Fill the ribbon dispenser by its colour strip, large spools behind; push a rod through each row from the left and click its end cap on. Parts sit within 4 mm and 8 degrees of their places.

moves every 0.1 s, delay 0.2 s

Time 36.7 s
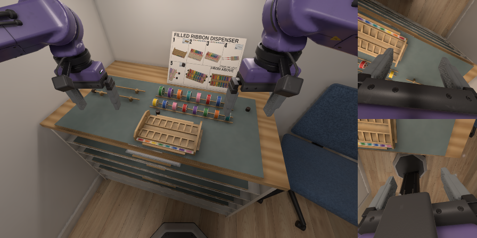C548 R542567315500600500600500499094e607529264 L440577331500600500400500502094e387531266

hold
B500500503
B500500511
B500500524
B500500536
R498500500 L498500499 B500500546
L498500499 B500500555
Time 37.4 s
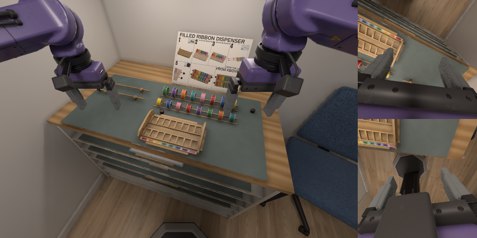C548 R542568315500600500600500499094e608529263 L440577331500600500400500502094e387531268

R499500500 B500500563
B500500569
R499499500 L499500500 B500500574
B500500577
B500500578
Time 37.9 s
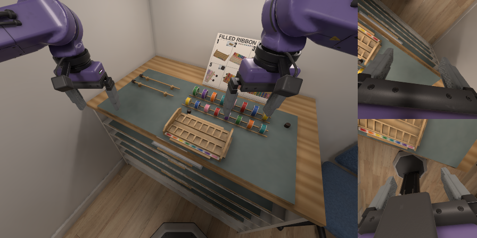C548 R542568315500600500600500499094e608529261 L440577330500600500400500502094e388531269

L499500499 B500500578
B500500576
B500500572
B500500566
L501499500 B500500559
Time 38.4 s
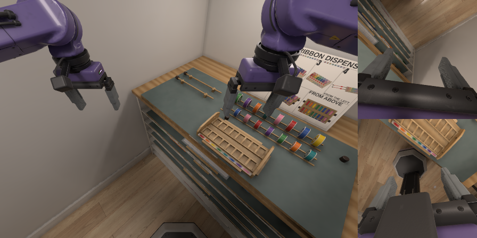C548 R542567315500600500600500499094e607529264 L439577330500600500400500502094e387531266

B500500550
B500500540
B500500530
L502500500 B500500518
B501500507
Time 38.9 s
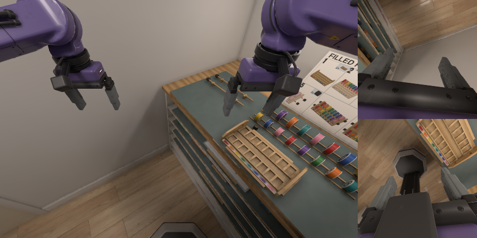C548 R542567315500600500600500499094e607529264 L440577330500600500400500502094e387531266

R502500499 L502500501 B509500500
B523500499
B538500499
R500503507 B549500500
B556500500
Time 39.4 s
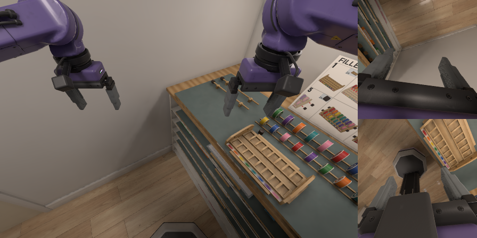C548 R542567315500600501600500499094e607529264 L440576331500600501400500502094e387531266

B558500499
B555500499
B546500500
B535500500
B520500500
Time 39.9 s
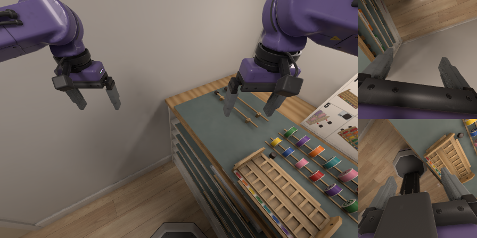C549 R542568314500600500600500499094e607529261 L440577331500600500400500502094e387531263

B507500498
B500500492
B499500483
B499500473
B500500464
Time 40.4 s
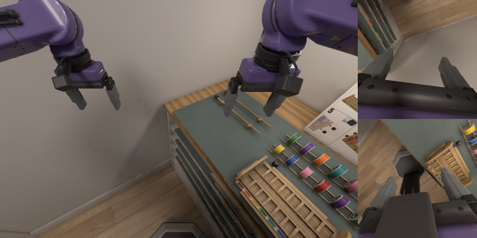C548 R542567315500600500600500499094e607529266 L440577331500600500400500502094e387531266

R502501501 L502501502 B500500456
B500500448
B500500441
B500500435
B500500430
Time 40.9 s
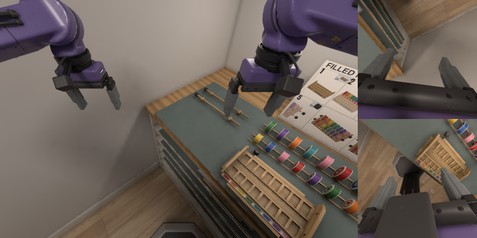C548 R542568314500600500600500499094e607529267 L440577331500600500400500502094e386531264

B500500425
B500500422
L501499499 B500500420
B500500419
B500500418
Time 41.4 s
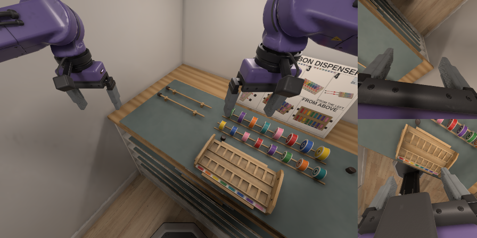C548 R542568314500600500600500499094e606529267 L440577331500600500400500502094e386531263

B500500419
B500500422
B500500425
B500500429
B500500435
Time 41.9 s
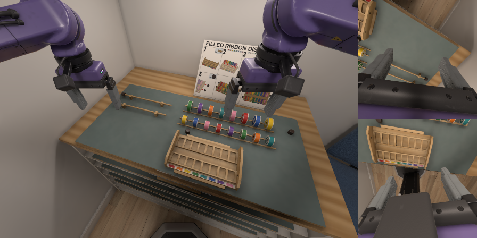C548 R542568314500600500600500499094e606529267 L440577331500600500400500502094e386530263

B500500442
B500500448
L499500500 B500500456
B500500465
B500500474
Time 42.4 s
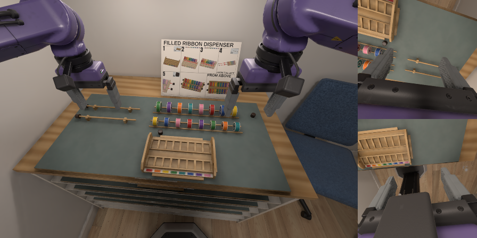C548 R542568314500600500600500499094e607529266 L440577331500600500400500502094e386530265

L498500499 B500500482
R498499500
hold
hold
hold
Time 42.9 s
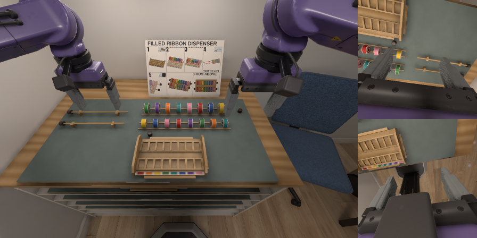C548 R542567314500600500600500499094e607529264 L440577331500600500400500502094e387531266

hold
hold
R500498500 L500498500
R500493500e500493500 L500493500e500493500
R500484500e500484500 L500485500e500484500
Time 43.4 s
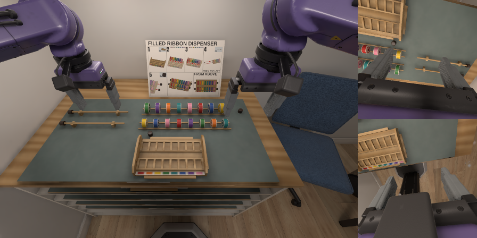C548 R542567314500600500600500499094e607529264 L440577331500600500400500502094e387531266

R500478500e501477500 L500478500e500477500
R500477499e501476500 L500477499e500476500
R500482499e500482500 L500482499e500482500
hold
hold
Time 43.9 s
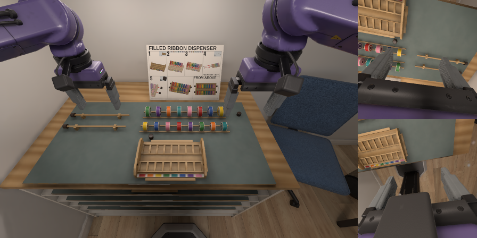C548 R542567314500600500600500499094e607530264 L440577331500600500400500502094e387531266

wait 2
L500499500
R500500500
hold
R501502501500499500500
R502505503501495500500
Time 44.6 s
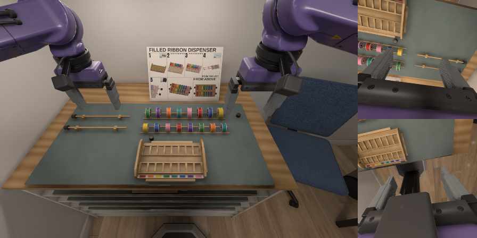C548 R542567314500600500600500499094e607529264 L440576331500600500400500502094e387530266

R504511507501489500500
R506518511502481500500
R508526515503474500500
R510532518504468500500
R512537521505462499500
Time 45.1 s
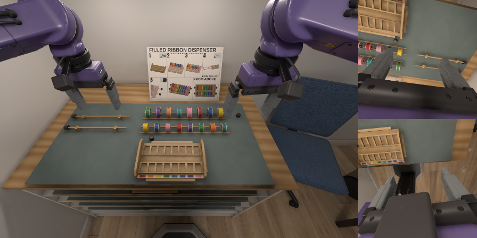C548 R543571317500600502599500513094e609531266 L440576331500600500400500502094e387531266

R514541522506458498500
R515544522508455497500
R516545521509453496500
R517545520509453495500
R517543517509455494500
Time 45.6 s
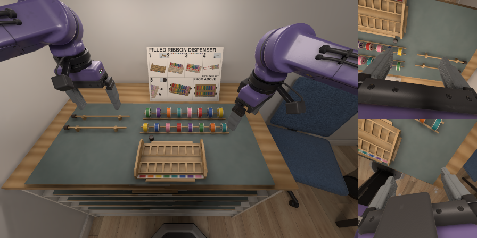C548 R549587325499600509577495563094e615544270 L440576331500600500400500502094e387530266

R517540515509458493500
R516535512509461492500
R515530510508466492500e512526492
R512524507506472493500e509523494
R510518505505479494500e507517494
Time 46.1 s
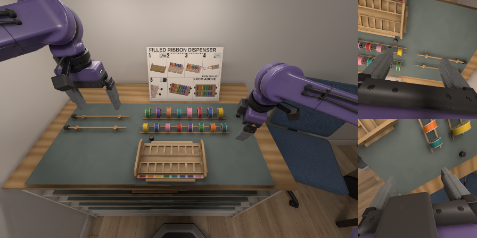C548 R556604332499598521526480595094e621557269 L440576331500600500400500502094e387531266

R506511503503486496500
R504506502
R501502501501497499500
hold
hold
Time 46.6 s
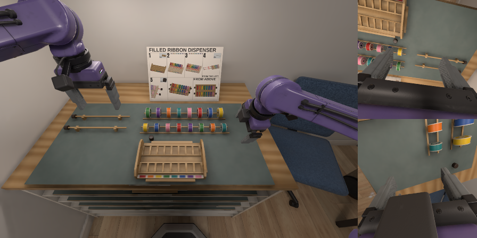C548 R559610334500597526500474597094e624564267 L440577331500600500400500502094e387531266

hold
L500501500500501500500
L501504501500505501500
L503512503501513501500
L506522506502524502500e495515514
L508532508502535503500e493523519
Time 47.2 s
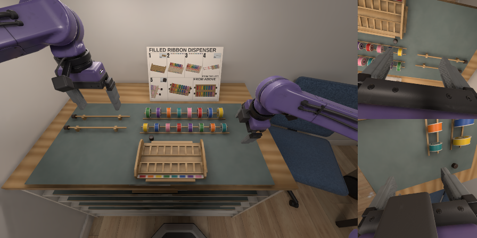C548 R559610334500597526500474597094e624564267 L440577331499600500400499505094e387531266

R500500500 L510539509503545504500e491530522
L511544510505553505500e490536522
L513545511507558505500e488540520
L513543511508559505500e488542517
L512539510509557505500e488543513
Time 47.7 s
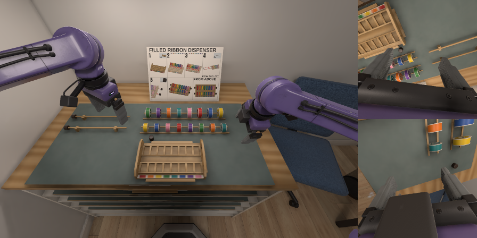C548 R559610334500597526500474597094e624564267 L444591334496600505418493557094e385540274

L510533509510553505500e488541508
L508527508510546505500e489537504
L505520506509537505500e491530501
L504514504507527504500e494522500
L502508503505516503500
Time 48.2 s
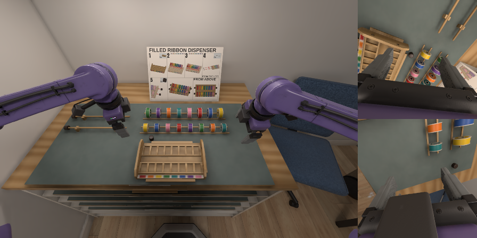C548 R559610334500597526500474597094e624564267 L448606338498598520481480596094e380556279

L501504502503508501500
hold
hold
hold
L503506513500500500475
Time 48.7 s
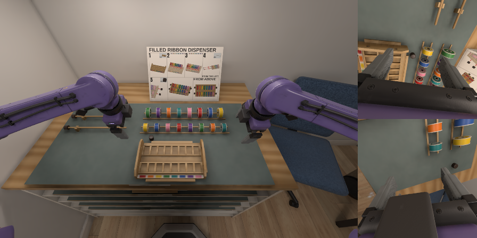C548 R559610334500597526500474597094e624564267 L449609339500597526500474597094e379562279

L507513528
L510521544
L513525553e527512533
L514527559500500500500
L514528560
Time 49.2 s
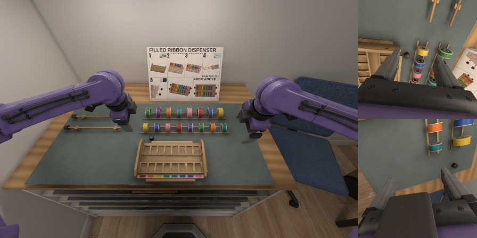C548 R559610334500597526500474597094e624564267 L451613348500597526500474597069e382562284

L514529561
L514528559501501500500e541516531
L512524552e538516526
L510519541e531515519
L506511526
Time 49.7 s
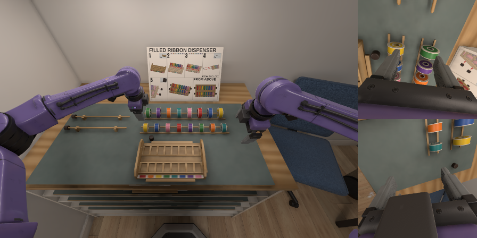C548 R559610334500597526500474597094e624564267 L457624373500597525501475597069e397568297

L503506513
hold
hold
hold
L500512504
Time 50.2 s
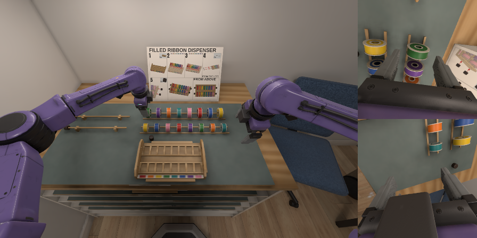C548 R559610334500597526500474597094e624564267 L459629381500597525501475597069e406572303

L500524507
L500530508
L501528508
L500522506
L500515504
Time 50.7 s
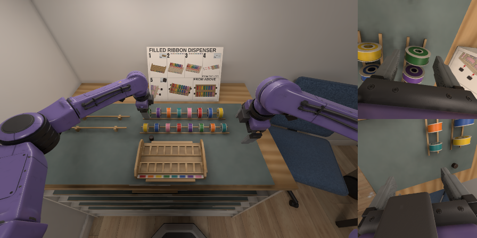C548 R559610334500597526500474597094e624564267 L459636383500597525501475597069e407574303

L500509502
hold
hold
hold
L500500500500500500460
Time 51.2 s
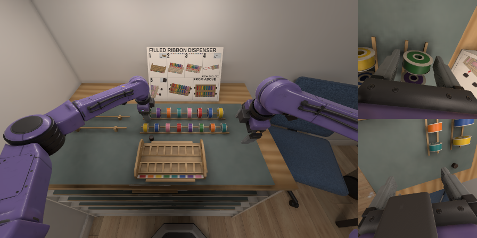C548 R559610334500597526500474597094e624564267 L459641385500597526501474597069e409577304

L500499500500500500460
L500499500500500500460
L500500500500500500490
L500497500500500500490e499503499
L500484500500500500490
L500470500
